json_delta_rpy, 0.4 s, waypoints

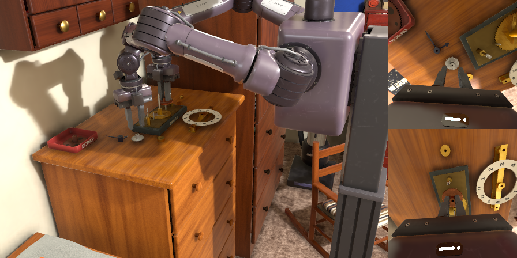R 593 -85 78, 0 0 -100, -100 1 0, 13. L 574 128 65, 0 0 -100, -51 -86 0, 28. Base. Camera -125 1020 574, 43 -79 -43, -89 -46 -4

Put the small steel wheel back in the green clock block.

{"right": {"position": {"x": -0.1, "y": -0.1, "z": -10.0}, "rotation": {"roll": 0.0, "pitch": 0.0, "yaw": -0.1}, "grip": 0.00}, "left": {"position": {"x": 0.0, "y": 0.1, "z": 0.0}}, "base": {"forward": 0.0, "left": 0.1, "turn_left": 0.0}}
